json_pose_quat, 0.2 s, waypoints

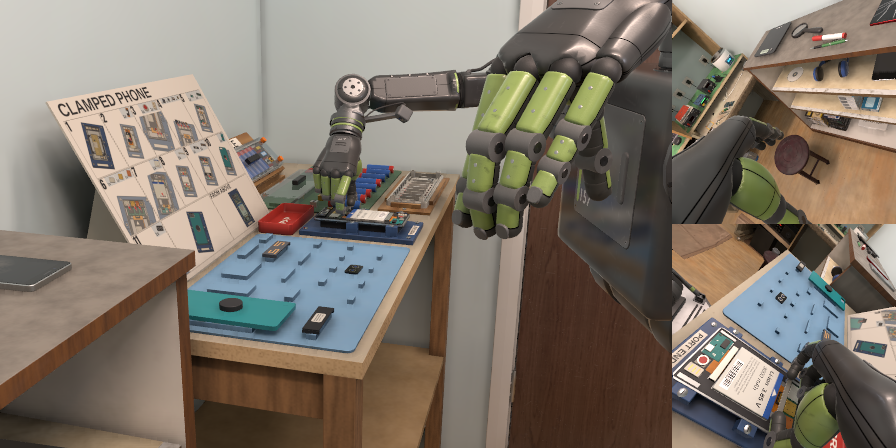R 370 -448 33, -1 0 -100, 29 96 0, 25, tips 16 19 107, 17 74 107, 6 44 66, -10 41 59, -21 41 54. L 295 369 277, 0 1 -100, -83 -55 -1, 96, tips 15 12 123, 21 -106 124, 4 -106 125, -13 -107 122, -28 -104 102. Base. Camera 439 792 388, -4 -96 -29, -100 4 1
{"right": {"position": [0.370, -0.448, 0.033], "rotation": [0.006, -0.149, -0.989, -0.001], "gripper": 0.025, "thumb": [0.016, 0.019, 0.107], "index": [0.017, 0.074, 0.107], "middle": [0.006, 0.044, 0.066], "ring": [-0.010, 0.041, 0.059], "little": [-0.021, 0.041, 0.054]}, "left": {"position": [0.295, 0.369, 0.277], "rotation": [0.003, -0.882, 0.472, 0.000], "gripper": 0.096, "thumb": [0.015, 0.012, 0.123], "index": [0.021, -0.106, 0.124], "middle": [0.004, -0.106, 0.125], "ring": [-0.013, -0.107, 0.122], "little": [-0.028, -0.104, 0.102]}, "base": [0.000, 0.000, 0.000]}

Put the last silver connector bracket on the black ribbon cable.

{"right": {"position": [0.368, -0.449, 0.029], "rotation": [0.005, -0.152, -0.988, -0.001], "gripper": 0.010, "thumb": [0.017, 0.021, 0.106], "index": [0.017, 0.071, 0.106], "middle": [0.006, 0.044, 0.067], "little": [-0.021, 0.040, 0.054]}, "left": {"position": [0.296, 0.369, 0.277], "rotation": [0.004, -0.881, 0.473, 0.003]}}
